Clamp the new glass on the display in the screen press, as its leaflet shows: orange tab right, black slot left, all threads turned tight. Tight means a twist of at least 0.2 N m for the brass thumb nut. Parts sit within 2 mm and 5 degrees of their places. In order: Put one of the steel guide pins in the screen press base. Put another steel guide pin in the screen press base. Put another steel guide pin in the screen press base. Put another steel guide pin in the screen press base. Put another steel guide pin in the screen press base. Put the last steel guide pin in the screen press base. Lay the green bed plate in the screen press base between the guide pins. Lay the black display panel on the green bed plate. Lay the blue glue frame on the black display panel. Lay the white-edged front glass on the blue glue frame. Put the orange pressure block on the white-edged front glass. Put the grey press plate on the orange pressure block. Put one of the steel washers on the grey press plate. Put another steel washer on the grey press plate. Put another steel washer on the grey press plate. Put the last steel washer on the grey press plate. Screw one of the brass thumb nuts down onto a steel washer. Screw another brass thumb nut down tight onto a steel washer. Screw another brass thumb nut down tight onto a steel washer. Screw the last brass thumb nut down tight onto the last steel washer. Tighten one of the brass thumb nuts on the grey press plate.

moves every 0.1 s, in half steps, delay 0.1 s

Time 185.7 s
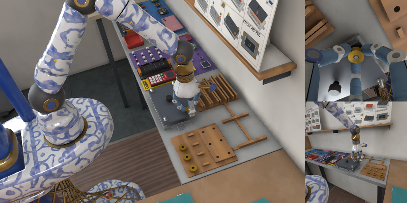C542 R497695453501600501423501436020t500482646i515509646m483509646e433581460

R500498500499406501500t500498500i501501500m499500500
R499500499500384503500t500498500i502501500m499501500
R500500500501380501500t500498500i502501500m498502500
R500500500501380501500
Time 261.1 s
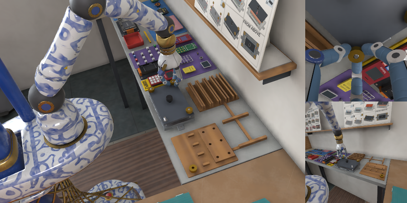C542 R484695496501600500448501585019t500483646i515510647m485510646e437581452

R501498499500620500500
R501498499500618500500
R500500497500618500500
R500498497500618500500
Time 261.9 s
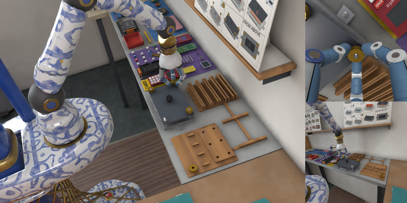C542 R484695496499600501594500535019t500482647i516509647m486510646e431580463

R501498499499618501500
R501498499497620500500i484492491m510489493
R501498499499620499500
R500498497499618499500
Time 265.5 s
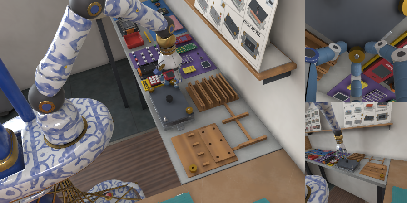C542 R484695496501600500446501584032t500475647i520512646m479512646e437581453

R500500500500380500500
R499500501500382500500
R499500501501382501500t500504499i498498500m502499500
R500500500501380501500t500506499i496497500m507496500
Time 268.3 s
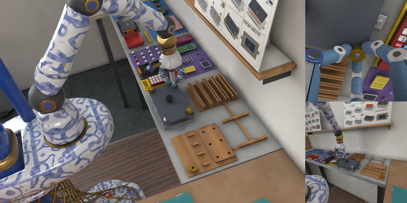C542 R484695496501600500504500600018t500484645i518507646m487509646e435581457

R497498500500552500500
R497498500500552500500
R497498500500540500500i472493485m518482486
R497498500499526501500
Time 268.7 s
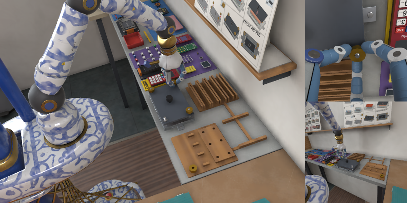C542 R484695496500600500539500592018t500484645i518507646m487509646e433580459

R497498500500520500500
R497498500500518500500i472494485
R497496500500518500500
R499498501500518500500
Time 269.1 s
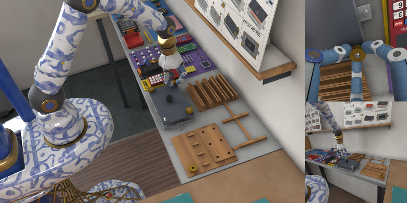C542 R484695495500600500551500586018t500484645i518507646m487509646e433580460

R499498501500518500500t501516492i471495485m517482486
R499498501500518500500
R499498501500520500500
R499496501500520500500t501516491i470496484m517482486
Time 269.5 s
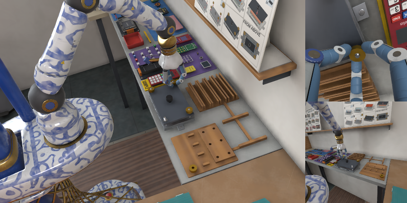C542 R484695495500600500561500579018t500483645i518507646m487508646e432580461

R499498501500518500500
R500500500500496500500
hold
hold
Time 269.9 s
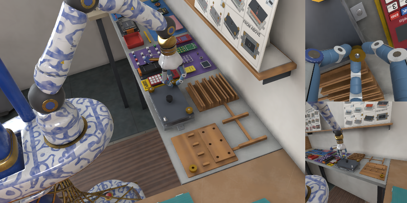C542 R484695495500600500564500577018t500484645i517508646m486507646e432580461

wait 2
Rt501511495i481494491m513489492
Rt500503499i495499498m503497498
Rt500499500i500501500m499500500
Rt500499500i500501500m499501500
Rt500498500i500502500m498501500
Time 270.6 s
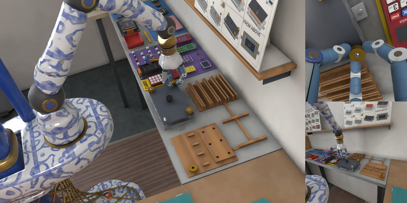C542 R484695495500600500564500577021t500482646i520508647m485507646e432580461

Rt500498500i501502500m498501500
Rt500495500i503503500m494503500
Rt500495500m495504500
Ri501502500
hold
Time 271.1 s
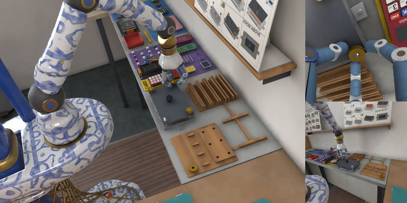C542 R484695496500600500564500577032t500476646i522511647m480511646e432580461

R499492499t500499501m499501501
R500466494500496500500
R501450479500488500500
R504460443500468500500
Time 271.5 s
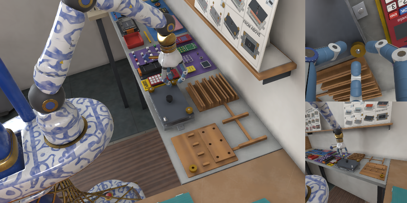C542 R484691495500600500562500578034t500475647i522512647m478512647e431579460

R508480412500450500500t500501500
R509492396500440500500
R508498395500438500500
R508500395499438501500
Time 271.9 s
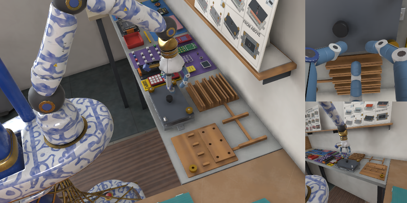C542 R486687476501600500530499595034t500476647i522512647m478512647e428574450

R509500394497438500500
R509500394497438500500
R508500395499440499500
R508498395500440500500
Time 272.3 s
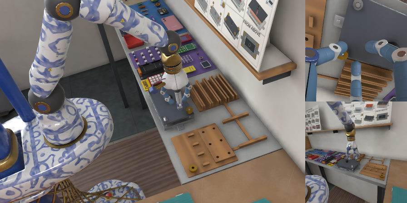C542 R488687453501600500485501599033t500476647i522512647m478512647e427573439

R508498395499438501500
R509500394497438500500
R508500395499438499500
R508500395500438500500
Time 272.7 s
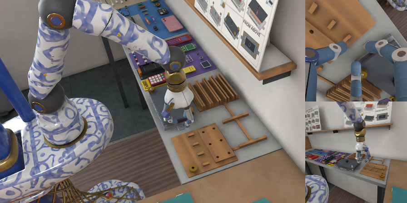C542 R490687431502600499444501583033t500476647i522512647m478512647e426573428

R509500396499438499500
R509500394499438499500
R508506398497440500500
R507526411497448500500e508530436
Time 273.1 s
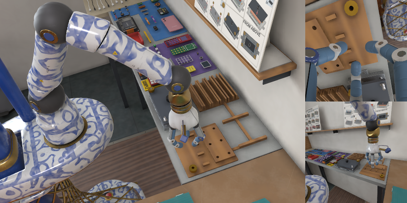C542 R492687408502600500413502550033t500476647i522512647m478512647e425575416

R506544432500458500500e509538429
R503546462500476500500e508534442
R501534487e507522466
R500518500
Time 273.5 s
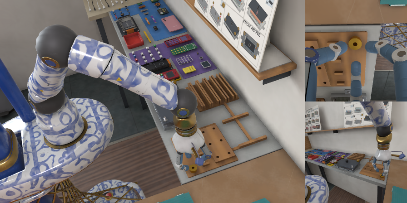C542 R493695396502600500404502526033t500476647i522512647m478512647e427582402

hold
hold
hold
R501510501
R504520501500498500500e507514487
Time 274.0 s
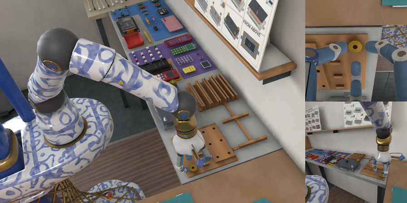C542 R493696396502600499404502527033t500476647i522512647m478512647e428584400

R504524501e506516481
R501522501e507514484
R501520501
R501516501
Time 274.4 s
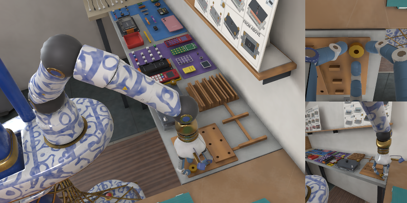C542 R494701396502600499403502526033t500476647i522512647m478512647e430587397

R500508500
hold
hold
Rt500506500i495497500m505497500
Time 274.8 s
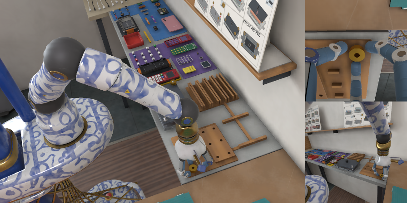C542 R494703396502600500403502526033t500476647i522512647m478512647e431588397

R500500500
Rt500506500i495497500m505497500
Rt500506500i495497500m505497500
Rt500501500i499500500m505497500
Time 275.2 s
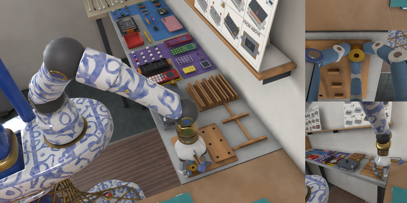C542 R494703396502600499403502526023t500482647i518510647m483510647e431588397

Rt500503498i496497498m504498498
Rt500508496i490494495m510495495
Rt500513494i484491491m514492491
R500484500t500513494i483491491m515491491
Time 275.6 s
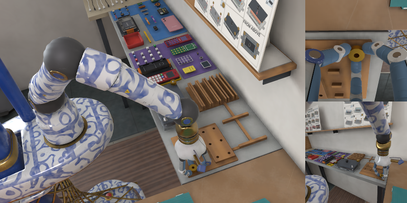C542 R494703396502600500403502526020t500483647i517509647m484509647e431588397

R500454500i484491491
R496428510501496499500
R488414527500488500500i485491492e454460517
R479428549500478500500e455466513
